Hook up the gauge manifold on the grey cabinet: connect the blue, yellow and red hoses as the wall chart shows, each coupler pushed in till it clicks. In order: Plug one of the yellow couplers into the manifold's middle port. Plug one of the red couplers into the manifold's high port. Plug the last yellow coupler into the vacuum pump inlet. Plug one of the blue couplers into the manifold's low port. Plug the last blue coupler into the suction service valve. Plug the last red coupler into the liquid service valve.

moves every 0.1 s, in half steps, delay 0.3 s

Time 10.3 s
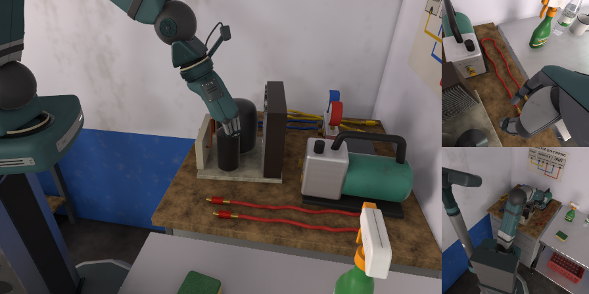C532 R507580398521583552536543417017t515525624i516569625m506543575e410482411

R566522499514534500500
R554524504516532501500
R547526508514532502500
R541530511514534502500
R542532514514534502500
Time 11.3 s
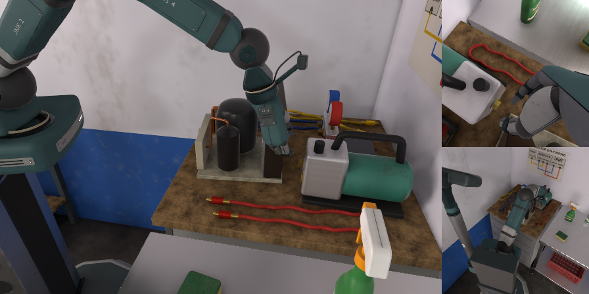C532 R539593401549571551486564425017t515525624i516569625m506543575e436501409

hold
hold
hold
hold
R503502497
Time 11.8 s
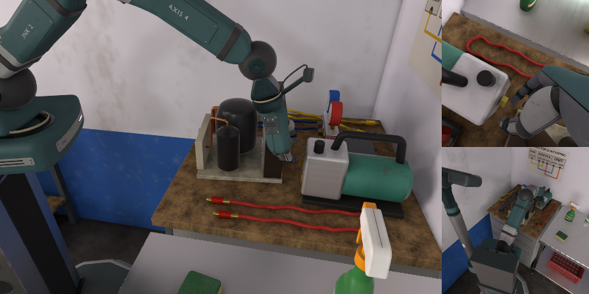C532 R541598403550570551484565426017t515525624i516569625m506543575e438503410

R505504494
R508506494
R508508494
R505508494
R505508494500502500500
R505508494
R505508494
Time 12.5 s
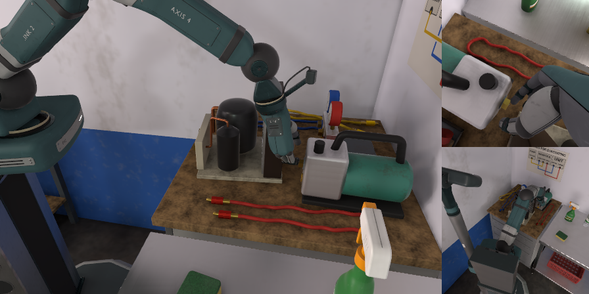C532 R542599402550570551484565426017t515525624i516569625m506543575e440505409

R504510496
R504510496
R506510497
R506510497
R503510497
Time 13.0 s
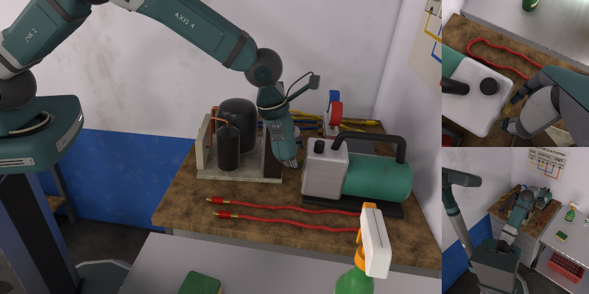C532 R544602401550570550483565426017t515525624i516569625m506543575e441507409

R501512499
R501512499
R501512499
R501510499
R504506496
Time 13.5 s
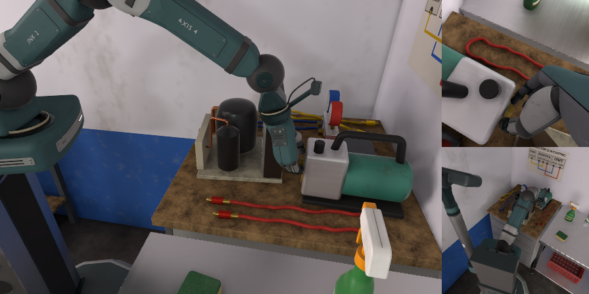C532 R545605400550570550483565426017t515525624i516569625m506543575e443509408

R507502493500498500500
R510500490
R511498488499498499500
R514498485499498499500
R516498482499498499500i501503501
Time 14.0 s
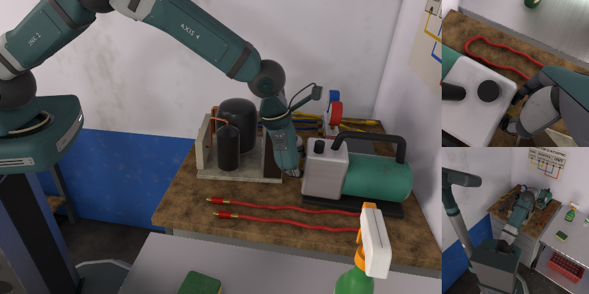C532 R545606400550571550483565426017t515525624i515568625m506543575e444510408

R522498479t501500500
R525496477498498496500
R526496475i500506501
R528498476497496494500i501505501
R528498479i501506501
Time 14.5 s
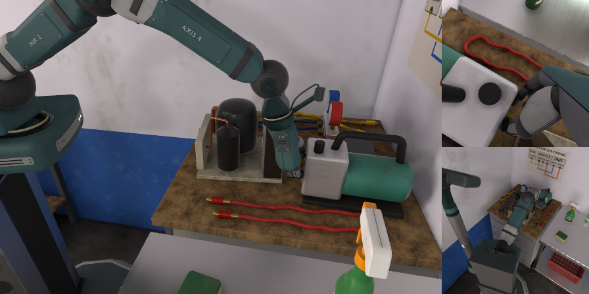C532 R545607398547572551483564425017t514523624i515566625m506543575e445512407

R529498481t502503500
R530498479497498494500t503503500
R530498479497496494500i502505501
R531498482t504504500
R532498483498496493500
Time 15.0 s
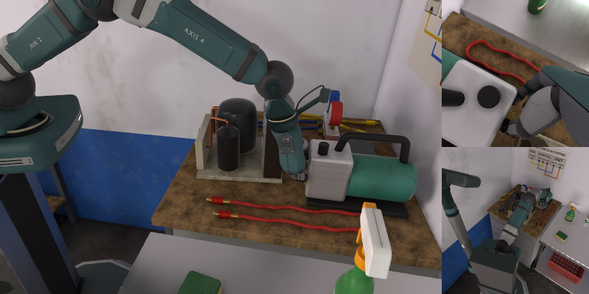C532 R547606396546573551484563424019t513522624i514569625m506543575e446514406

R532500483t505505500
R532500481498496493500t506505500
R532500481i503502501
R532500481498498493500t507505500
R532500481498498493500i504501500
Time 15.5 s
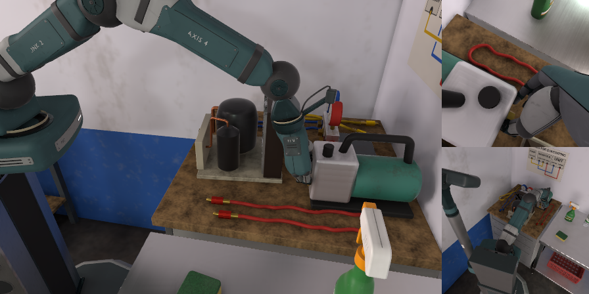C532 R549606393544573551485563423020t512523625i514571625m506544575e448517405

R533500482497496494500t509506499
R533500482i504500501
R533500482t510507499i504499501
R533500482497498492500t511508499
Ri504499500
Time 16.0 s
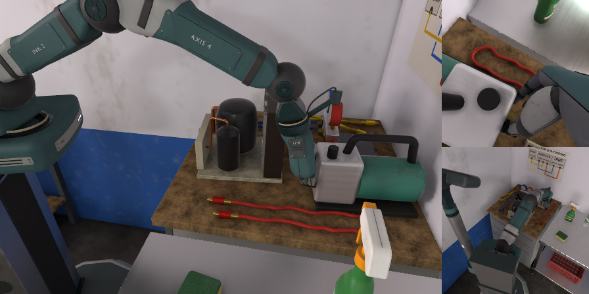C532 R551606391543574552487562422021t512522625i514572625m506544575e449520403

Rt512509498i504498500
Rt513509498
Ri505497500
Rt514509498
Rt514509498i504496500
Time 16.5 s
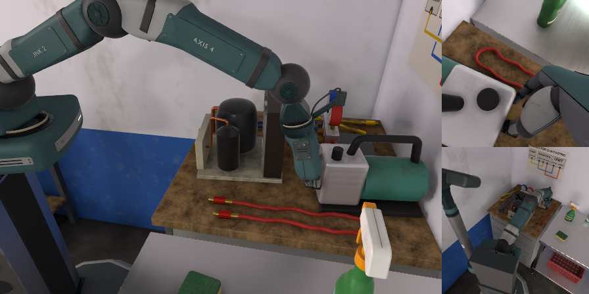C532 R553606389543574552489561422020t511522624i514572626m506543575e449521403

Rt513508499
R515496495t506509498i501492498m500500499
R497478497t504508499m500500498
R474456498t503508499i501491498m500500497
R445436498500502497500
R425428493501506499500t500503500i500496500m500500498
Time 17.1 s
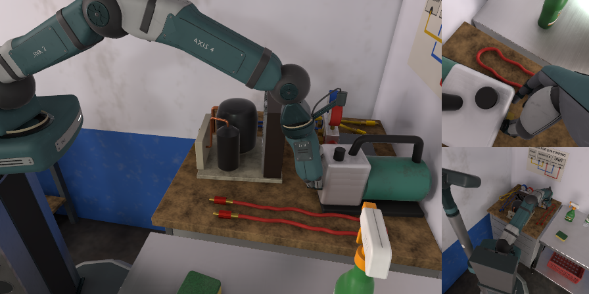C532 R553606389544574552489561422019t512524624i515571625m506543574e448518403

R413438479500508497500t500504499i500496499m500500498
R426462477499508499500t500501501i500494501m500500503
R460484484500504500500t500500501i499501501
Rt499500501i499500501
Rt500503501i500498501
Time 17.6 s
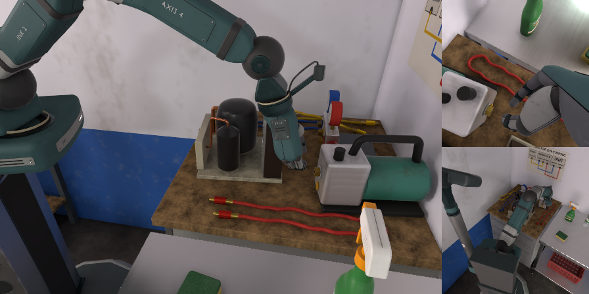C532 R537591386548572549488561422005t515533623i516561624m507543571e432498404

hold
Rt501508498i501493498m500500499
R491496497500502500500t500501500i500499500m499500500
R469488490500504500500i500502500
R441478481499506499500
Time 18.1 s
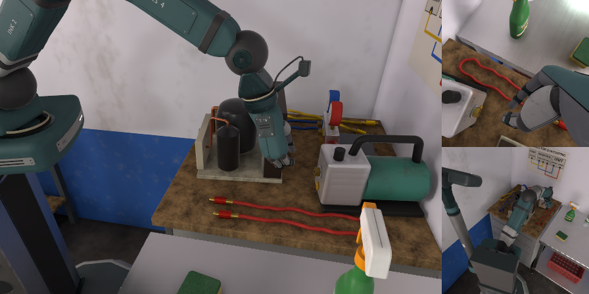C532 R534590385549573549487561422001t515535625i516558626m506543574e432498403

R417468472500510497500
R405464466500512497500m501500500
R401462465500514500500
R401464465500514500500
R400464464500512500500
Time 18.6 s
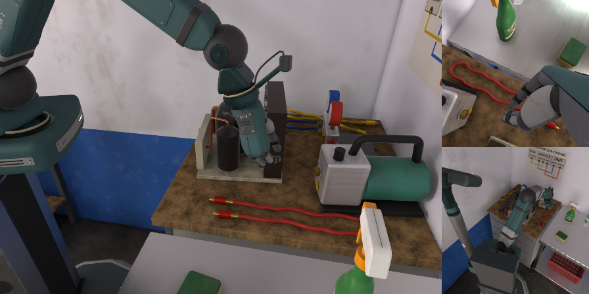C532 R521585380553572545483561423000t515535625i516558625m506544574e418488404

R400462461499510501500
R401462459497506503500
R404464456496504504500
R404464456496504504500
R401464457496504504500
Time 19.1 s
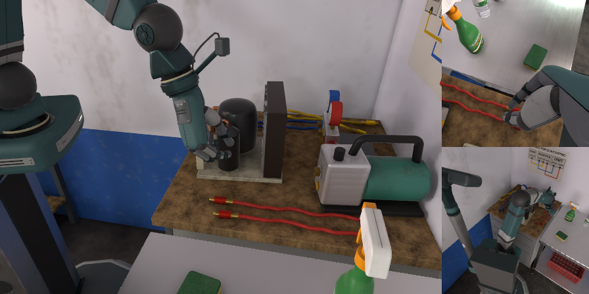C532 R496575371558572539475561424001t515535625i516559625m507544574e397478408

R401462457494504503500
R404464456496506504500
R412468459496506504500
R430476467497506506500
R461486480
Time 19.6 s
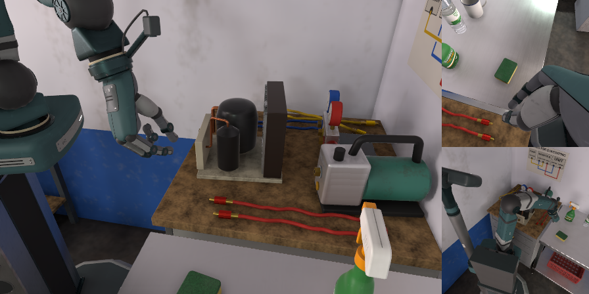C532 R471565360558575533471556423001t515535625i516559625m507544574e379475415

hold
hold
hold
hold
hold
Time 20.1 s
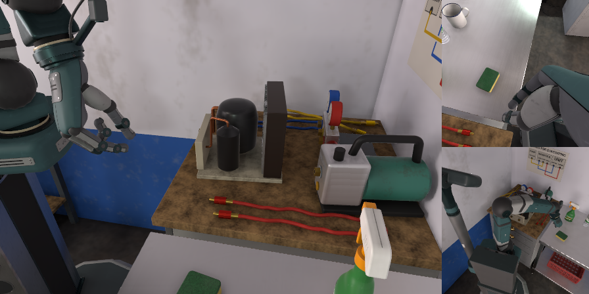C532 R460561355557577530467554423001t515535625i516559625m507544574e375475419

R500500497
hold
hold
hold
B500500501
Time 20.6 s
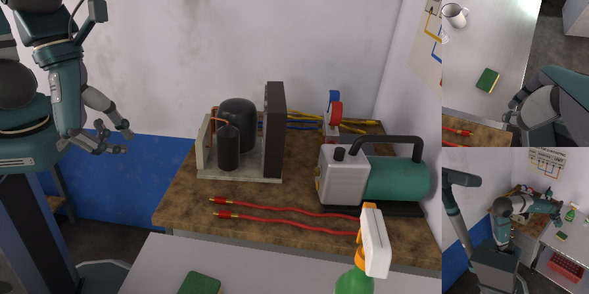C532 R459561354557577530467554423001t515535625i516559625m507544574e375475419

B500500506
B500500515
B500500525
B500500534
B500500542
B500500549
R500500503 B500500557
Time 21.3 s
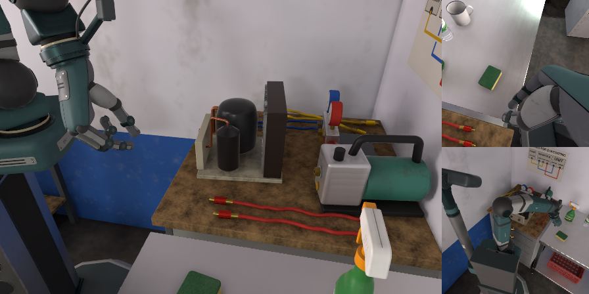C532 R462561359555577532471554421001t515535625i516559625m507544574e375475419

B500500564
B500500569
B500500574
B500500578
R501500501500498500500 B500500582
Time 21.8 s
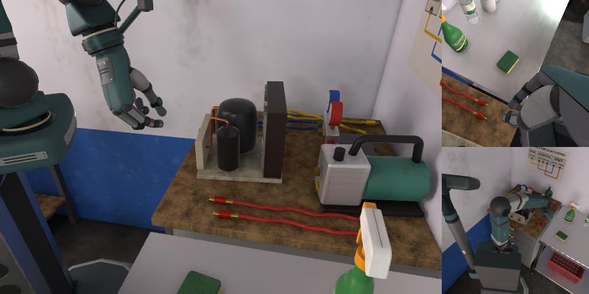C532 R472561381548577543487554417001t515535625i516559625m507544574e374475422

B500500584
B500500586
B500500586
B500500585
B500500584
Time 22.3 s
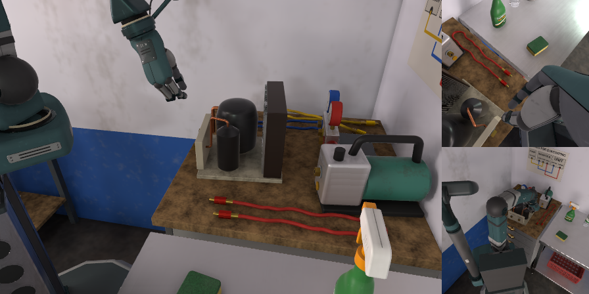C532 R477561415533577555512554417001t515535625i516559625m507544574e372475426

B500500581
B500500578
B500500573
B500500568
B500500562
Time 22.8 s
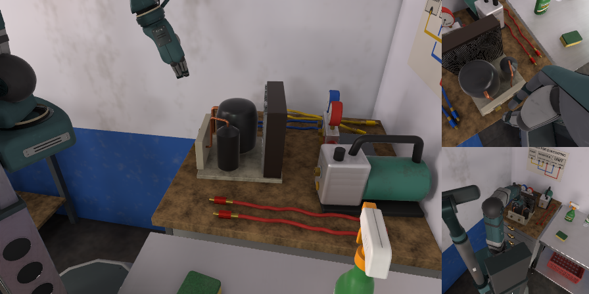C532 R473561450515577562536554424001t515535625i516559625m507544574e368475429

B500500555
R501500499 B500500547
B500500539
B500500530
B500500522
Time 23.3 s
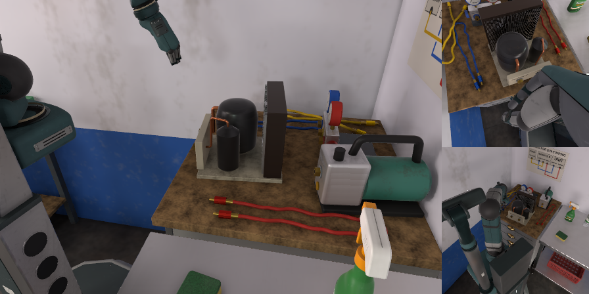C532 R462561474500577564553554434001t515535625i516559625m507544574e366475430

B500500512
R500500497500502500500 B502500505
B511500500
B525500499
B540500499
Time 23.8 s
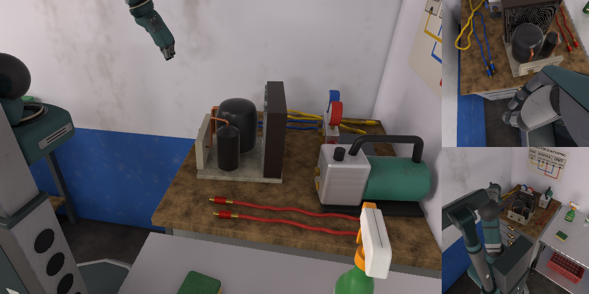C532 R457561482495577564558554439001t515535625i516559625m507544574e365475431

R503502508 B552500500
B559500500
B561500500
B560500500
B554500500
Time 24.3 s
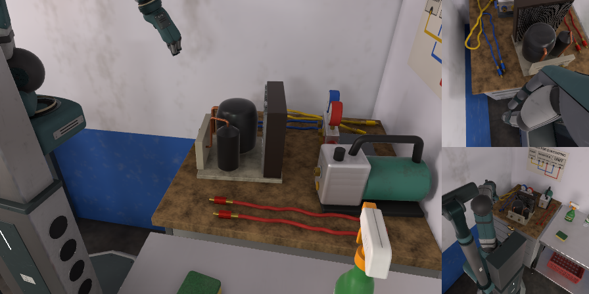C532 R463561500495577564557554439001t515535625i516559625m507544574e371475451

B544500500
B531500500
B516500500
B505500498
B501500492
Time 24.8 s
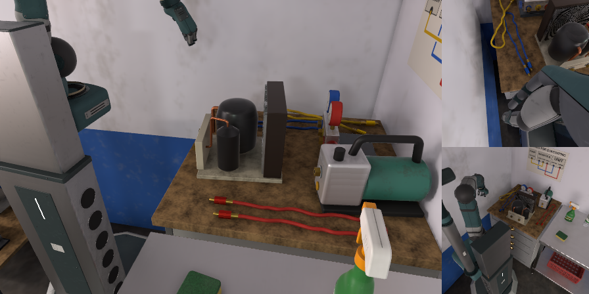C532 R471562526495577564557554439001t515535625i516559625m507544574e379475475

B502500482
B504500473
R501500501 B505500465
R500500497 B506500457
B508500450
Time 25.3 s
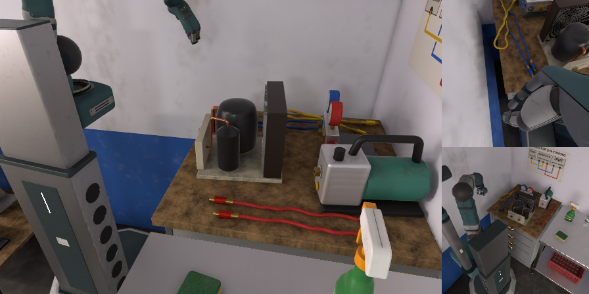C532 R474561525498577564555554437001t515535625i516559625m507544574e380475477

B509499443
R501500501 B510499437
R501500499 B510499431
B511499426
B512499422
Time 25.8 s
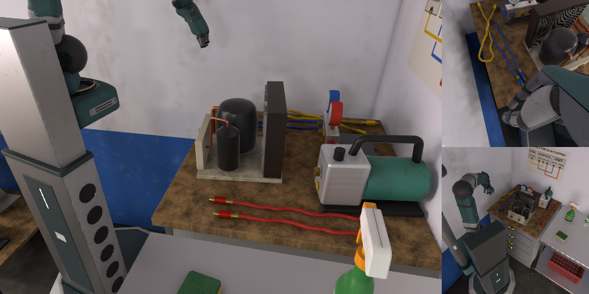C532 R485561511509577563543554428001t515535625i516559625m507544574e384475480

B513499419
B513499417
B513499415
R500500497 B513499414
B513499413
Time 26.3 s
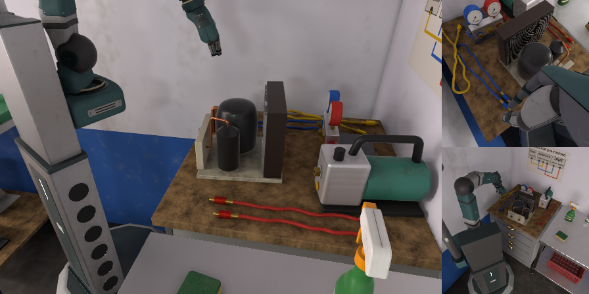C532 R497561484526577558522554419001t515535625i516559625m507544574e392475482

B513499414
B513499416
B512499419
B512499423
B511499428
